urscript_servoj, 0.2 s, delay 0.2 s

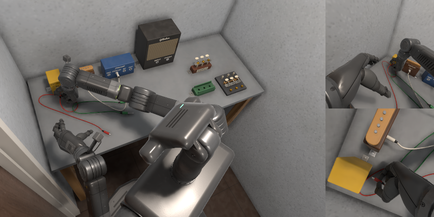R joints 58 4 -38 53 31 -86 154, 655 -76 852, 54 53 -66, -33 -59 -74, 0, tips 18 35 106, 19 55 108, 7 45 62, -10 43 56, -22 42 51. L joints 5 6 -33 134 -15 -68 73, 424 15 976, 48 -63 -60, -87 -44 -23, 96, tips 15 12 123, 21 -106 124, 4 -106 125, -13 -107 122, -28 -104 102. Torso joints 310. Base. Camera 13 231 1854, 20 -50 -85, -79 -59 16
servoj([1.0116, 0.0714, -0.6610, 0.9271, 0.5380, -1.5092, 2.6962]) # right
rq_move(255) # right
set_thumb([0.018, 0.035, 0.106]) # right
set_index([0.019, 0.055, 0.108]) # right
set_middle([0.007, 0.045, 0.062]) # right
set_ring([-0.010, 0.043, 0.056]) # right
set_little([-0.022, 0.042, 0.051]) # right
servoj([0.0885, 0.1025, -0.5732, 2.3467, -0.2701, -1.1810, 1.2769]) # left
rq_move(0) # left
set_thumb([0.015, 0.012, 0.123]) # left
set_index([0.021, -0.106, 0.124]) # left
set_middle([0.004, -0.106, 0.125]) # left
set_ring([-0.013, -0.107, 0.122]) # left
set_little([-0.028, -0.104, 0.102]) # left
set_torso([0.310])
set_base([0.000, 0.000, 0.0000])

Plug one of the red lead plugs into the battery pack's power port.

servoj([1.0078, 0.0914, -0.6761, 0.9600, 0.5987, -1.5359, 2.6926]) # right
set_thumb([0.019, 0.043, 0.102]) # right
set_index([0.020, 0.048, 0.104]) # right
set_ring([-0.011, 0.043, 0.055]) # right
set_little([-0.021, 0.041, 0.051]) # right
servoj([0.0904, 0.1015, -0.5734, 2.3484, -0.2699, -1.1842, 1.2760]) # left
set_base([0.000, 0.000, -0.0002])
